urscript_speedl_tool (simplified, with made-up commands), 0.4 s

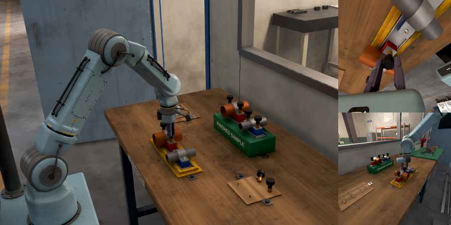R -34 677 1315, 0 100 0, -33 0 -94, 25. Base. Camera 774, -2 41 91, 100 6 0

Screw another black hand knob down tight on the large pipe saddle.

speedl(in_tool([-0.022, -0.012, 0.000, 0.00, -0.01, 2.11]), a=5)
rq_move(200)
set_base([0.000, 0.000, 0.000])
